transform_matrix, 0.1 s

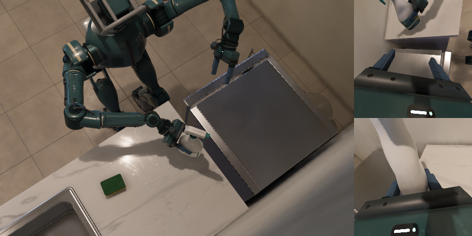R 648 -18 1039, 79 43 -43, 48 -88 -1, 57. L 503 219 1181, 45 -53 -72, -83 7 -56, 90. Camera 928 -368 2502, -27 24 -93, 58 82 4
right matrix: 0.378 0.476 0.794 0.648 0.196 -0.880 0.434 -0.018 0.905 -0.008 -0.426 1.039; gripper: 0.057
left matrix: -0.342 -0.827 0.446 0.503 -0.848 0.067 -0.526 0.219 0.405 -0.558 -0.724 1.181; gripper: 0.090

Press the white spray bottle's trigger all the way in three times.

right matrix: 0.358 0.528 0.770 0.635 0.218 -0.849 0.481 0.034 0.908 -0.004 -0.419 1.040; gripper: 0.048
left matrix: -0.183 -0.841 0.509 0.512 -0.786 -0.186 -0.590 0.238 0.591 -0.508 -0.627 1.180
